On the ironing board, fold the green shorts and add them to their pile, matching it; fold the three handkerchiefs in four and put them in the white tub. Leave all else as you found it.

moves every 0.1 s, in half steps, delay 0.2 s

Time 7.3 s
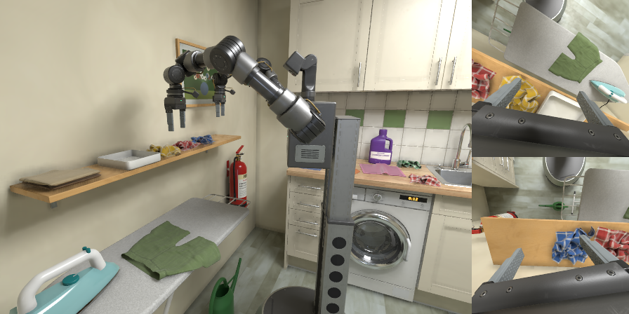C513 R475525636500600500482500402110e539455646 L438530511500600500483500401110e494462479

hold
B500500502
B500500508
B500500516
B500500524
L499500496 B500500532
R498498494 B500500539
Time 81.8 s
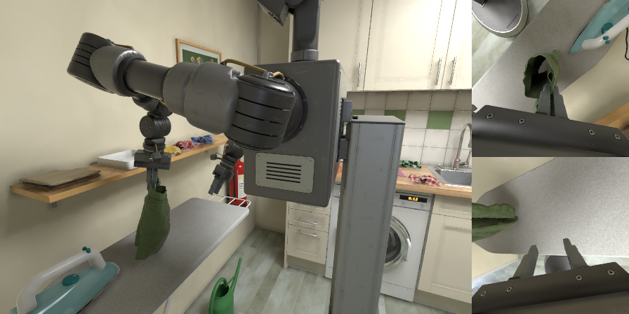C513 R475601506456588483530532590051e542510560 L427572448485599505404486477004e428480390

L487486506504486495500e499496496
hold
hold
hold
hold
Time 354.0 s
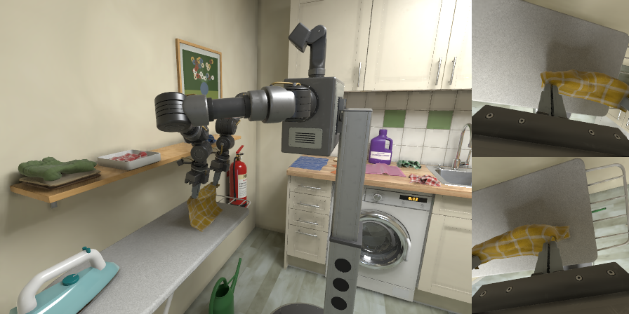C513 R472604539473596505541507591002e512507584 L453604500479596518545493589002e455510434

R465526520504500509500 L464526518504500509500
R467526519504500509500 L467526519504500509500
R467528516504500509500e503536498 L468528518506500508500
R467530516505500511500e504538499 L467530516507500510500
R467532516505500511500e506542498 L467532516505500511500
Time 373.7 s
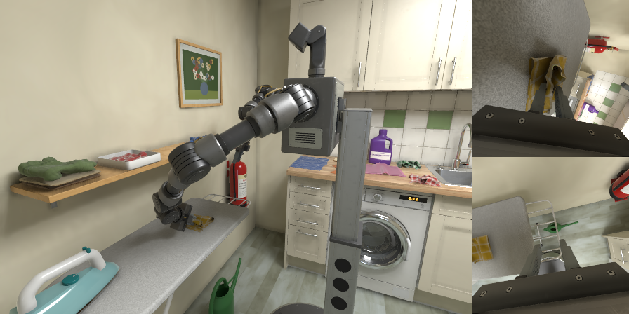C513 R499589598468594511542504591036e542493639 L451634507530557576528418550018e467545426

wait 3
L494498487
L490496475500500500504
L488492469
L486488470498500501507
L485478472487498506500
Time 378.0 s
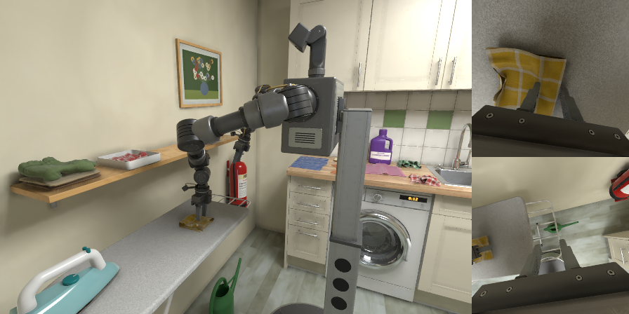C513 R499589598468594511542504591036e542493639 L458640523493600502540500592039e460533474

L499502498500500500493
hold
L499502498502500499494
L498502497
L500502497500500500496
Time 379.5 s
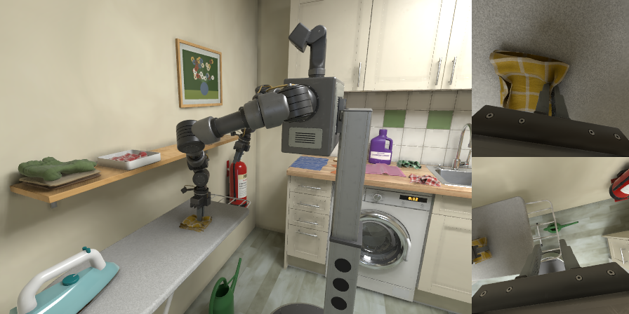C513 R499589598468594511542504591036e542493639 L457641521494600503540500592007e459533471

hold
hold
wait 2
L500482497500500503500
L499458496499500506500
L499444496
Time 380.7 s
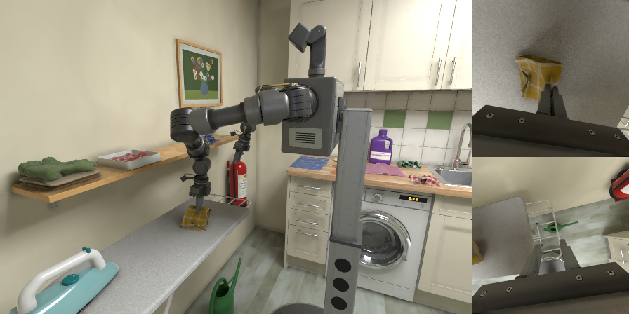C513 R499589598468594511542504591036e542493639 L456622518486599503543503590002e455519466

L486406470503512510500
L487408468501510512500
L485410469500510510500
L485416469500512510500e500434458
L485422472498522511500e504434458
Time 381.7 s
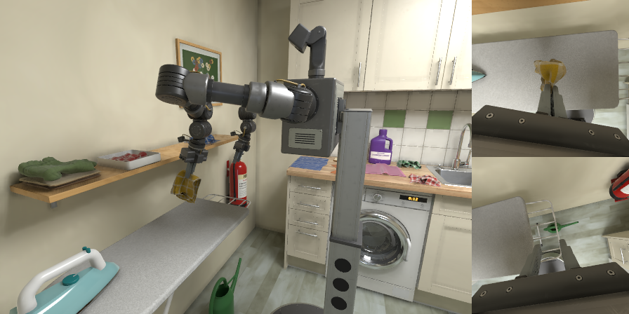C513 R499589598468594511542504591036e542493639 L448578502469594511571515569002e455486442

L480438475495534513500
L481438477495534513500
L481440477495532513500e520468452
L482442478492532513500
L481440479490532514500
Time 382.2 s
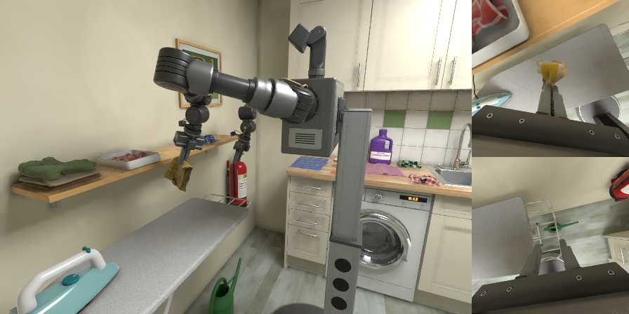C513 R499589598468594511542504591036e542493639 L443561495462591517586528543002e460478428

L480440482490532517500e523464467
L478440483488530518500e526454474
L478440486488530518500e524462475
L478442486488530518500
L474444487488528518500
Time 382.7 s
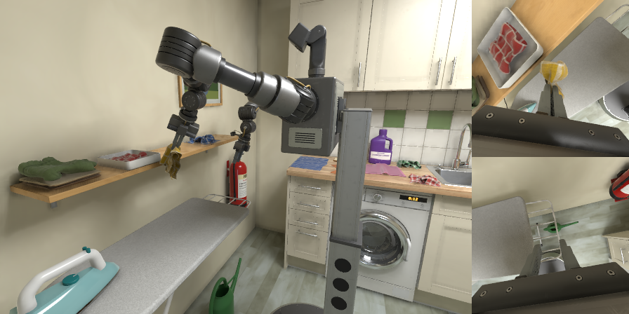C513 R499589598468594511542504591036e542493639 L438545491454586521589544513002e466468419

L469446488487528519500
L469450490487530519500
L465454493488530518500
L460458496488528518500
L443460503493522517500
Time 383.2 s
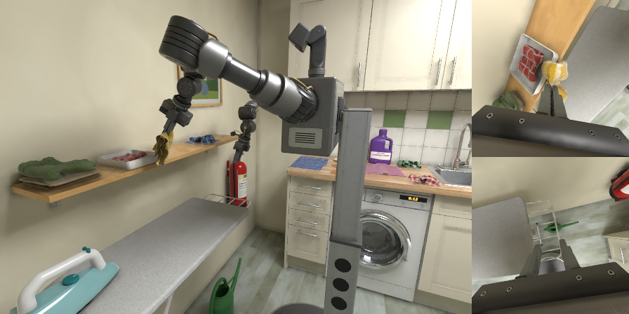C513 R499589598468594511542504591036e542493639 L430531488446581525580558484002e471466411

L425466511497516520500e499506498
L409474520499512520500e488514511
L403480529498510518500
L411490534499506513500
L422498535
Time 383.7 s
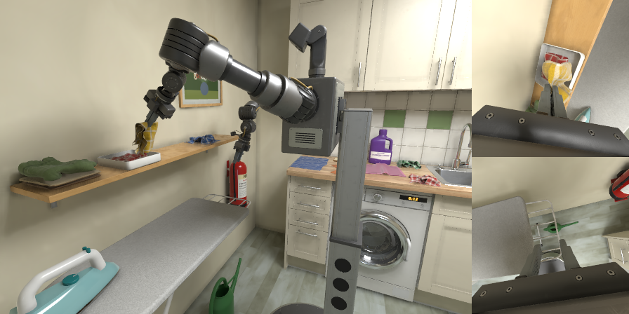C513 R499589598468594511542504591036e542493639 L409522491438572530566569470002e469469412

L431502537502500503500
L435506536
L440514533
L445518529501500502500
L467514519
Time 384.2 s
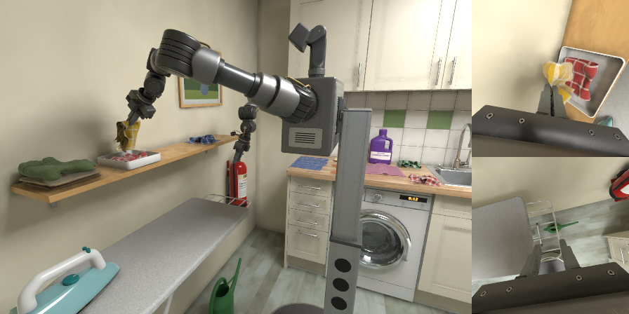C513 R499589598468594511542504591036e542493639 L390523500436570531563571469002e463471425

hold
hold
L503498498501500502500
hold
hold
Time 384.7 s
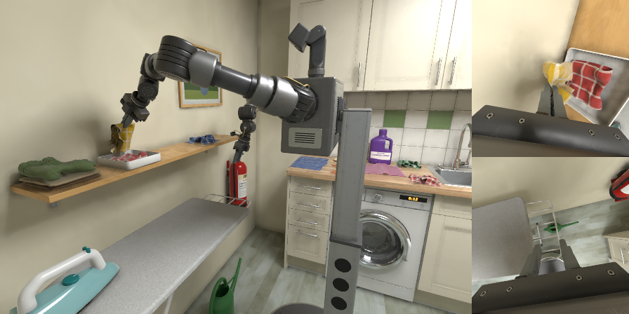C513 R499589598468594511542504591036e542493639 L385525502435569531563572470002e461473428

hold
hold
hold
hold
hold
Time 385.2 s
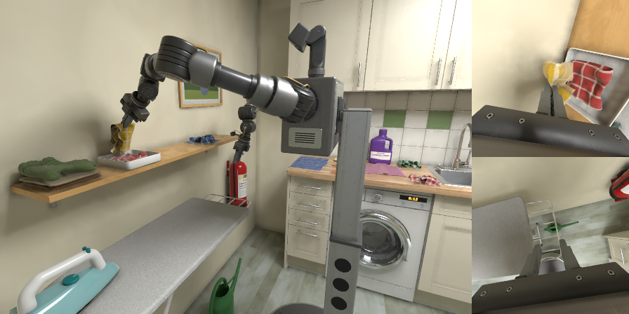C513 R499589598468594511542504591036e542493639 L385525502435569531562572470002e461473427

hold
hold
hold
L489508508
L479518512
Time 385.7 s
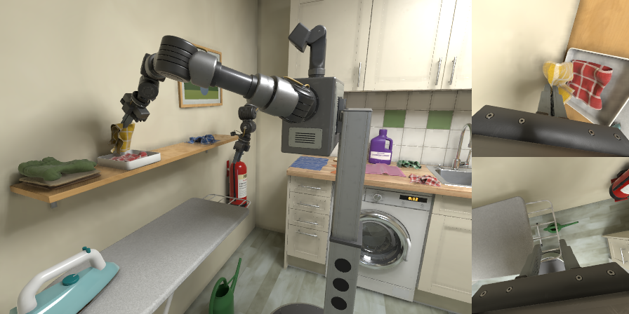C513 R499589598468594511542504591036e542493639 L385525502435569531562572470002e461473427

L479524512
L487522509
L498518501500500500500
L508516494499500498500
L517514490
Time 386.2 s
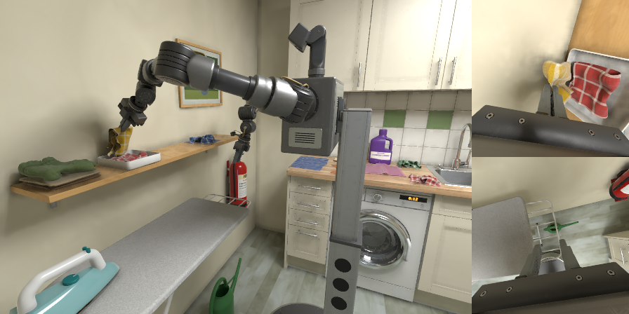C513 R499589598468594511542504591036e542493639 L381530504435570531563572470002e460476431

L522514489499500498500
L524516488498500494500
L524520488496500491500
L526520489495500489500
L530522486494500487500
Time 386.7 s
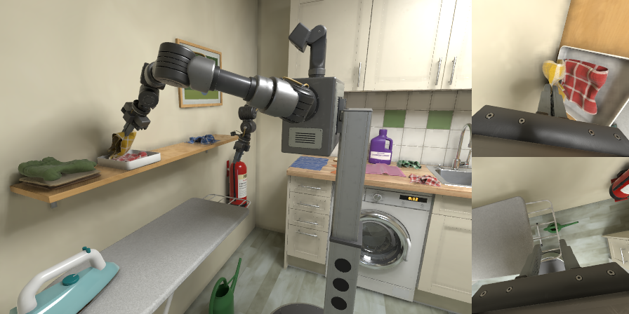C513 R499589598468594511542504591036e542493639 L387535501438573530566569469002e460477428

L531526485494500487500
L530532486492500486500e500496503
L525536487492500486500e499496508
L522534489492500486500
L520532491492500486500
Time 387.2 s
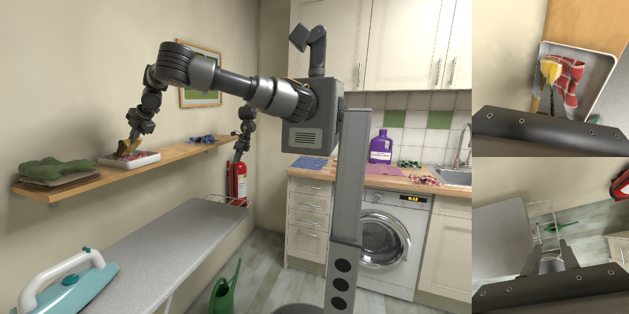C513 R499589598468594511542504591036e542493639 L394543498447581525573558465002e460476428

L516530491492500486500
L513528494494500487500
L511524495495500489500
L508514497497500492500
hold
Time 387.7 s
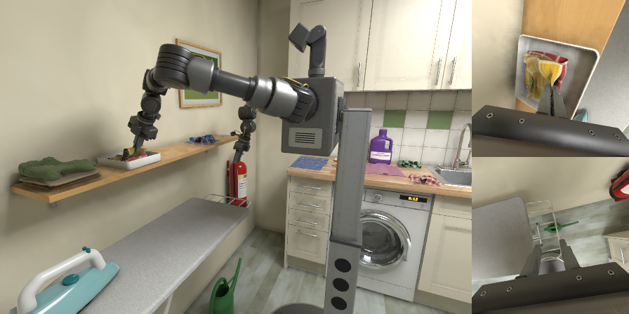C513 R499589598468594511542504591036e542493639 L399551496458588520580547462002e459478431

hold
L497516502498500497500
L492530503494500492500
L491530504495500489500
L493520505496500491510
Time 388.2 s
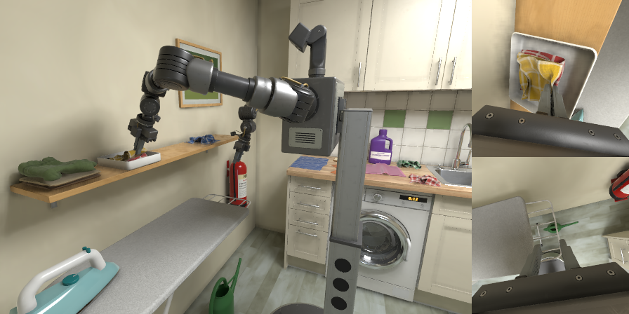C513 R499589598468594511542504591036e542493639 L398555496462591518582542461002e458479434

hold
L502502499499500498500
hold
L502498499500500500506
L500498500
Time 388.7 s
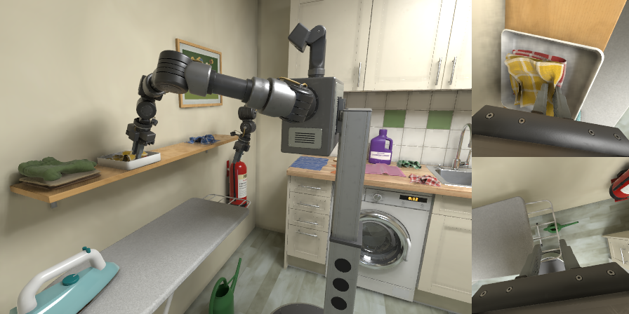C513 R499589598468594511542504591036e542493639 L397557497466593516584538460012e457480438

L498498501
hold
hold
hold
hold
hold
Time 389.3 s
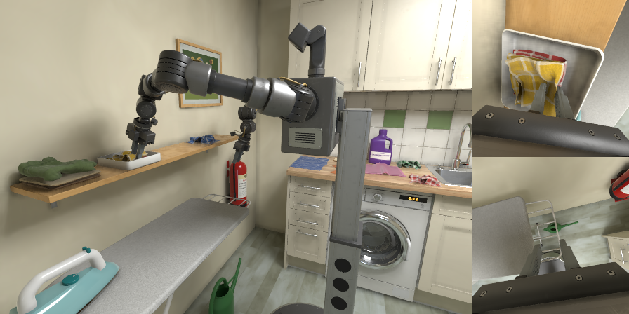C513 R499589598468594511542504591036e542493639 L397557497466593516584538460018e457480438

L506486498501500502500
L511470495502500506500
L514460492503500508500
L519454492505500507506
L520448493505500507500
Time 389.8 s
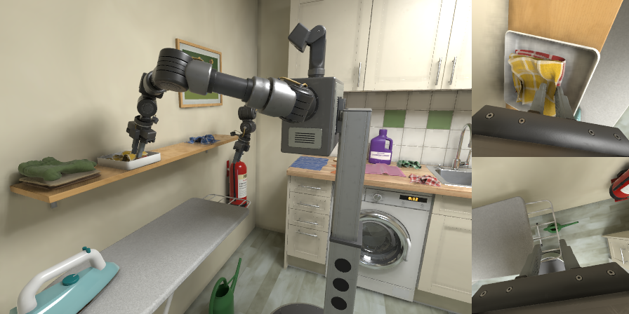C513 R499589598468594511542504591036e542493639 L398553496464592517582540460018e458478434

L521442495504500509506
L522434497504500509500
L522432499504500509500
L516456501
hold
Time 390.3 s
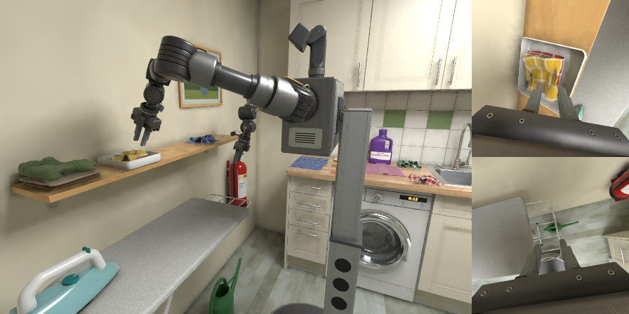C513 R499589598468594511542504591036e542493639 L404537495456587521579548462030e463471426

L500500500500500500500
hold
hold
L498500501507486495505
L496502501510472490510
